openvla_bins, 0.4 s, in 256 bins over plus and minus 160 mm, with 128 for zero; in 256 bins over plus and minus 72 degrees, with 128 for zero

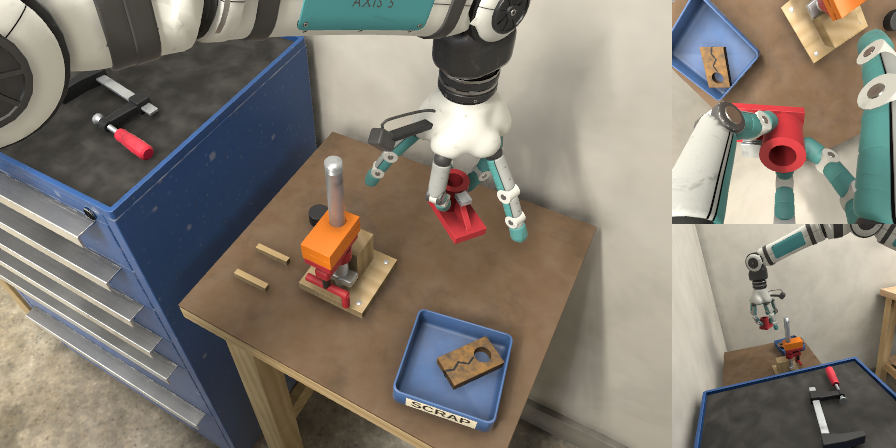R 142 -44 701, 5 64 76, 50 -68 54, 30, tips 0 -23 146, 93 -30 144, 13 19 146, -14 20 146, -95 -31 143. Base. Camera 1504, -5 -65 -76

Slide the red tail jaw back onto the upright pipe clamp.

66 94 90 130 156 161 26 128 128 128 125 129 128 128 128 128 128 128 128 130 129 129 128 128 128
